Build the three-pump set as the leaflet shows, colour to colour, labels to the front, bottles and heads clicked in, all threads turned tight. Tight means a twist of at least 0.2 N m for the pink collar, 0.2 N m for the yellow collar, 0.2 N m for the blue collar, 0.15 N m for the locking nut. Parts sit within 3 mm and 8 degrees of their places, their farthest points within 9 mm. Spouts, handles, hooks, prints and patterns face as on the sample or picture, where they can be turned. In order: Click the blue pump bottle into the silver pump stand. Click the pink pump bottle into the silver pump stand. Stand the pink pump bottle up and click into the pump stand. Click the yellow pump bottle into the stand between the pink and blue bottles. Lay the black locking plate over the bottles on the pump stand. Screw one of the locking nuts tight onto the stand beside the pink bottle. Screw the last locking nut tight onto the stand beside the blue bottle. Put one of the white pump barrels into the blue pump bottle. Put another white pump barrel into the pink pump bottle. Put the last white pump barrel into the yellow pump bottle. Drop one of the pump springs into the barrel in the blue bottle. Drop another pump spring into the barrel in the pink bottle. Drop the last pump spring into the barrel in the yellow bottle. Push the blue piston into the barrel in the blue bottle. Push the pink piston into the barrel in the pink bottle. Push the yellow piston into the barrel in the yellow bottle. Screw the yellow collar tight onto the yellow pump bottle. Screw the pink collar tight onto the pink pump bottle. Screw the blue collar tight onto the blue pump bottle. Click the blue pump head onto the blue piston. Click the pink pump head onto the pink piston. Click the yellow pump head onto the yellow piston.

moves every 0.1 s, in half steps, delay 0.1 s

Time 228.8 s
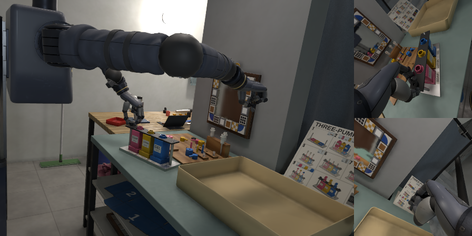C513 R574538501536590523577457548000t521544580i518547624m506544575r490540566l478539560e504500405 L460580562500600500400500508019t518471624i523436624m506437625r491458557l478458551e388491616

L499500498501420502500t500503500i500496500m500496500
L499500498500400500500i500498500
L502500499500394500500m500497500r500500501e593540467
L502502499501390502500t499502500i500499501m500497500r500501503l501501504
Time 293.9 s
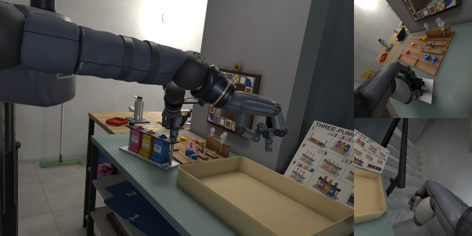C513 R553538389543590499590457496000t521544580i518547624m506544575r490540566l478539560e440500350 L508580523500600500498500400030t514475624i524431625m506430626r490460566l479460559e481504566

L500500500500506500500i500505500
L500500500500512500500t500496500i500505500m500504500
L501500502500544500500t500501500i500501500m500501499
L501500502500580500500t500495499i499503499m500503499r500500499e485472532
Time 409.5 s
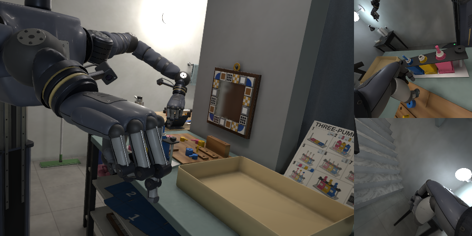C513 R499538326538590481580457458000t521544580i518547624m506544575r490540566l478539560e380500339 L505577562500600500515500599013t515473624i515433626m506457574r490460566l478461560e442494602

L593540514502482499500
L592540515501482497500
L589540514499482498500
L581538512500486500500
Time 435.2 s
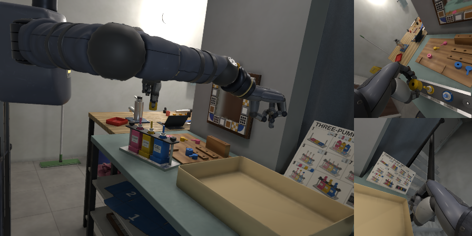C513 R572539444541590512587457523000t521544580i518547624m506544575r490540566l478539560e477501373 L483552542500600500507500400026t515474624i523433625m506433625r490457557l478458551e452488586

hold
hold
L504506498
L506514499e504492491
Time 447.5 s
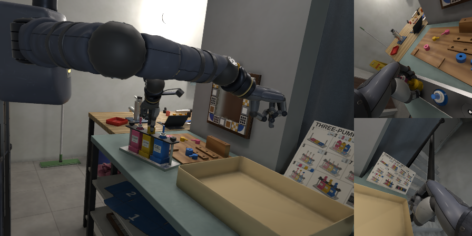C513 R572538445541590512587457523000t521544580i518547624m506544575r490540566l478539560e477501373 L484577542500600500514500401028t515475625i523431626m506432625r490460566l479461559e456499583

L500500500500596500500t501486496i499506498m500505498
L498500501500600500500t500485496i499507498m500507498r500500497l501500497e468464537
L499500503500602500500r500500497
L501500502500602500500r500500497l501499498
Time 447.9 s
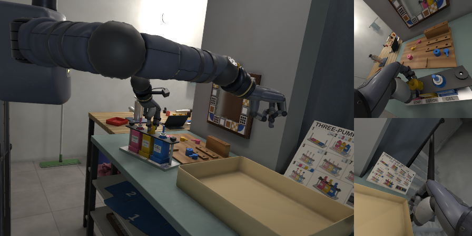C513 R572538444541590512587457523000t521544580i518547624m506544575r490540566l478539560e477501373 L484578542500600500452500413025t516473624i523433625m506433625r490460563l479461556e452493588

L501500502498600501500r500500497l500500498e424500576
L500500500497600499500e409522584
L500500500499602498500r500499497l500500498e401532579
L501500502499602498500
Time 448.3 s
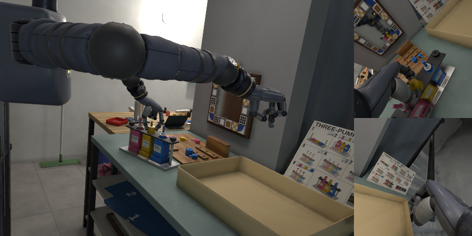C513 R572538444541590512587457523000t521544580i518547624m506544575r490540566l478539560e477501373 L484578542499600500405499470025t515473624i523433625m506433625r490460559l479460554e437492603

L500500500500602500500
L500502500498600501500r499499498l500499499e476438501
L503500501497566499500
L503498501499526498500
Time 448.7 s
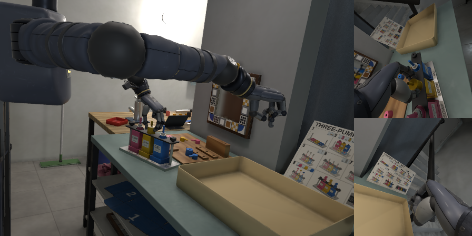C513 R572538445541590512587457523000t521544580i518547624m506544575r490540566l478539560e477501373 L484578542500600501407499536025t515473624i523433625m506433625r490459557l479460552e424487610

hold
Lt499486496r500498499l500499499
hold
hold
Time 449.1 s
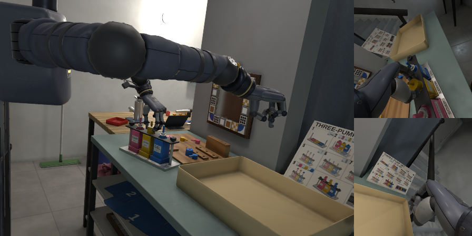C513 R572538445541590512587457523000t521544580i518547624m506544575r490540566l478539560e477501373 L484578543500600500416500554025t516473624i523433625m506433625r490457556l478458551e424484609

L502500499500498500500t499491498i500504500m500504499r500501500
L502500499500490500500t500498500i500501500m500501500r500501500e495522507
L499500498501456502500t500501500i500498500m500499500e489562517
L500500500501422502500t500502500i500497500m500497500
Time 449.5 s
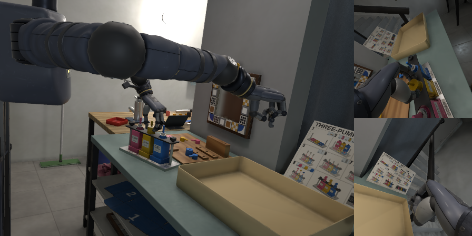C513 R572538444541590512587457523000t521544580i518547624m506544575r490540566l478539560e477501373 L484578542500600500412500548027t515475625i524433625m506433625r490458556l478458551e424486610

L501500502499402498500t501503500i500496500m500496500
L500500500499398498500t501504500i500495500m500495500r500500502l500501501e558538472
L499500498500396500500t500504500i500497500r500501504l500500503
L501500497503396501500i500498500r500502507l500501503e586526444
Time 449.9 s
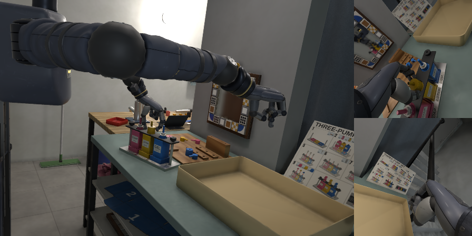C513 R572538445541590512587457523000t521544580i518547624m506544575r490540566l478539560e477501373 L484578543500600499402500479036t516479625i524428625m506428625r490458557l478459551e429499609

L499502498503398501500l501502506e586522435
L499500498503398501500r500500504l501501504e577518431
L497500499501398502500r500500502l500500503
L497500499501398502500r500500502l500500502e553508438
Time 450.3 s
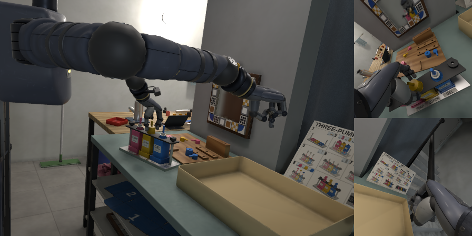C513 R573538445541590512587457523000t521544580i518547624m506544575r490540566l478539560e477501373 L484577543500600499444500417039t515481625i524427625m506426625r490459563l478460557e446504596

Re501500502 L497502499501398502500r500500502e552468435
Re498498501 L499500498503402501500r500500502e544444438
L499498498503436501500e526458459
L500498500500476500500l501501501
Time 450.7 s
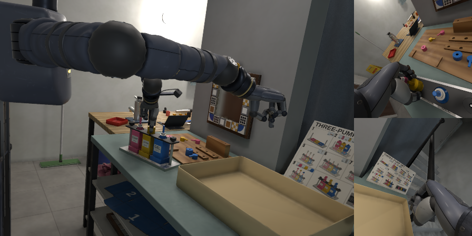C513 R573538445541590512587457523000t521544580i518547624m506544575r490540566l478539560e477500373 L484578543500600500507500400039t515481625i524427625m506426625r490459566l478460559e456500583

hold
hold
L500500500500500500500
hold
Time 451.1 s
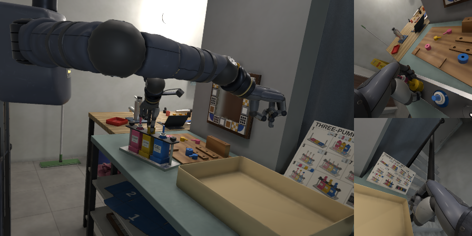C513 R572538445541590512587457523000t521544580i518547624m506544575r490540566l478539560e477500373 L484578543500600500518500402039t515481625i524427625m506426625r490460566l479461560e457498582

Lt500494500i500504500m500505500
L502500499500504500500
L500500500500506500500t500495500i500504500m500505500
L500500500500506500500t500496500i500504500m500504500
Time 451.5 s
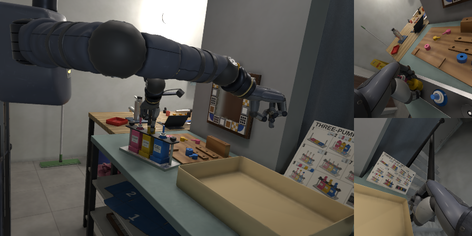C513 R573538444541590512587457523000t521544580i518547624m506544575r490540566l478539560e477500373 L484578542500600500516500401030t515476625i524430625m506431625r490460566l479461560e457498582

L500500500500524500500t500496499i500501500m500502499r500500499
L500500500500560500500t500491497i499503499m500504498r500500497l500500498
L500500500500588500500t501487496i499505498m500506497e480468526
L501500502500600500500m500506498r500500497l501500497
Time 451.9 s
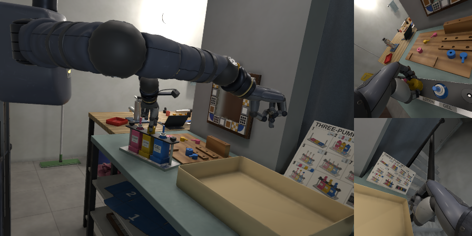C513 R573538444541590512587457523000t521544580i518547624m506544575r490540566l478539560e477500373 L484578542500600500485500401026t516473624i524432625m506432625r490460564l479461558e456496583

L501498502500602500500t500488497i499506499m500507498r500500497e461464545
L501498502498600501500r500500497l501499497
L502500499498600501500i500505499m500506498r500500497e432498574
L500500500499602498500t500487497r500500497l500500498e415524583
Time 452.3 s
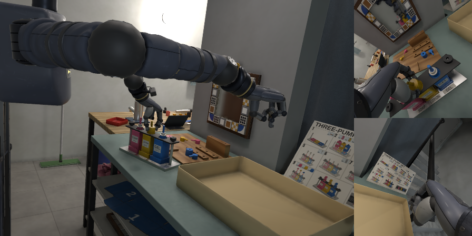C513 R572538444541590512587457523000t521544580i518547624m506544575r490540566l478539560e477500373 L484578542499600500421499438025t516473624i523433625m506433625r490460561l479461555e448489592

L500500500499602498500l500500498e403534582
L500500500499598498500i499504499r500499497l500500498e402532572
L502500499499598498500
L501500497498598501500
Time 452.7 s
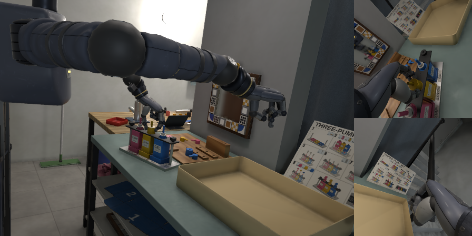C513 R572538445541590512587457523000t521544580i518547624m506544575r490540566l478539560e477500373 L484578542500600500400500508025t515473624i524433625m506433625r490459558l479460553e429495609

L502500499498584501500r499499499l500499499
L502498499499548498500
L502498499499516498500
Lr500498499l500499499
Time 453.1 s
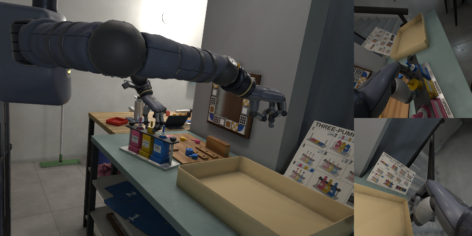C513 R573538444541590512587457523000t521544580i518547624m506544575r490540566l478539560e477500373 L484578543500600500416500554025t516473624i523433625m506433625r490458557l479459551e423487611

hold
Lt500491498i500503499m500503499r500499500
L501498497500496500500t500498500i500501500m500501500r500501500l500501501
L501500497500484500500t500501500i500499500m500499500
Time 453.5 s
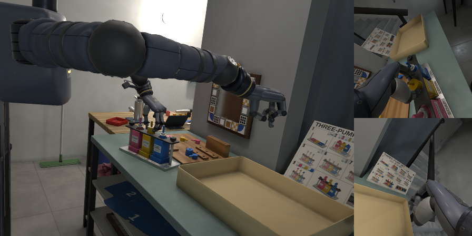C513 R572538445541590512587457523000t521544580i518547624m506544575r490540566l478539560e477500373 L484578543500600500416500554026t516474624i524433625m506433625r490457556l478459551e423487611

L501500497501450502500t500502500i500497500m500498500r500501500
L500500500501418502500t500503500i500496500m500496500
L500500500502400499500t501503500i500496500m500496500
L502500499501396497500t501503500i500498500r500501502l501500501
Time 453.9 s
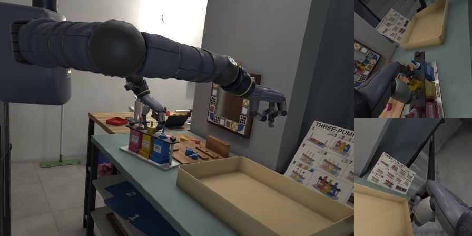C513 R572538445541590512587457523000t521544580i518547624m506544575r490540566l478539560e477500373 L484578543499600500401499513032t515477624i524430625m506430625r490458556l478460552e423496612

L501500497501396497500t500502500i500498500m500498500r500502503l501500503e581536451
L499500498502396499500m500498500r500501506l501501503e585524442
L500498500503396501500r500501504l500501506e585514430
L500500500501396502500i500499501l500501504
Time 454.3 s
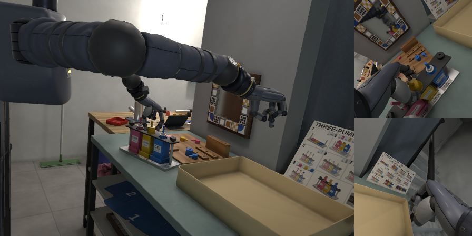C513 R573538444541590512587457523000t521544580i518547624m506544575r490540566l478539560e477500373 L484578542500600499420500441037t516480624i524427625m506427625r490460561l479460555e438504603

L499500498501396502500r500500502l500500504e560524437
L497500499501398502500r500500502e556490435
Re501498502 L499500498503398501500r500500502e553454434
L500498500503408501500r500500502e540444443
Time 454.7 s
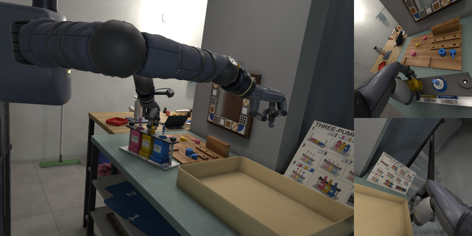C513 R573538445541590512587457523000t521544580i518547624m506544575r490540566l478539560e477500373 L484578542500600499474499403038t515480624i524426626m506426625r490460564l478461559e451506589

L500498500503444501500e520464469
L500498500500480500500
L498500501
hold
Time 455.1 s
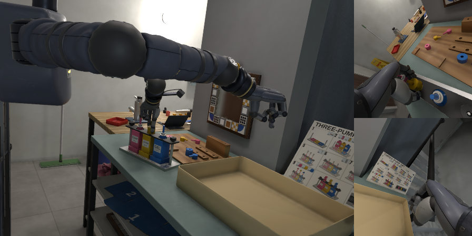C513 R573538444541590512587457523000t521544580i518547624m506544575r490540566l478539560e477500373 L484578542500600500519500402038t515480624i524426626m506426625r490460565l478461560e457499581

Lr500500501
hold
hold
L500500500
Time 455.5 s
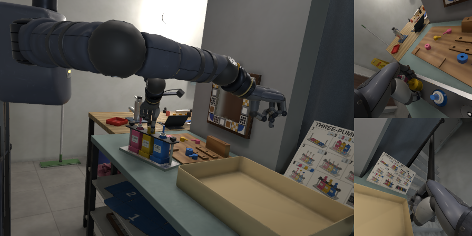C513 R573538444541590512587457523000t521544580i518547624m506544575r490540566l478539560e477500373 L484578542500600500518500402038t515480624i524426626m506426625r490460566l478461560e457499582

hold
L500500500
hold
Lt500499500i500502500
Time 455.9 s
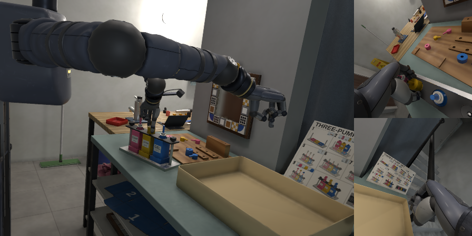C513 R572538445541590512587457523000t521544580i518547624m506544575r490540566l478539560e477500373 L484578542500600500518500402038t515480624i524426626m506426625r490460566l478461560e457499582

L500500500500502500500t500495500i500506500m500504501
L499500503500504500500i500506500
L499498503500504500500t499495500i500505500m500505500
L498498501500506500500t500499499i500502499m500501499
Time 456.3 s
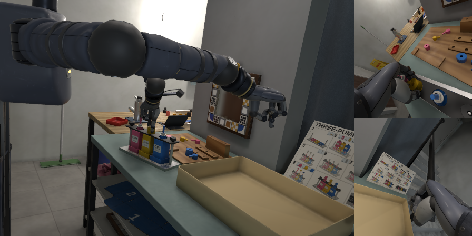C513 R573538444541590512587457523000t521544580i518547624m506544575r490540566l478539560e477500373 L484578542500600500516500401030t516476624i524431626m506430626r490460566l478461560e457499582

L500500500500530500500t500495499i499503499m500502499r500499499l501500499
L500500500500568500500t500493499i499504499m500502499r500500497l501500497e488474515
L498500501500594500500t500495499
L498500501500602500500t500495499r500500497l500500497e469464536
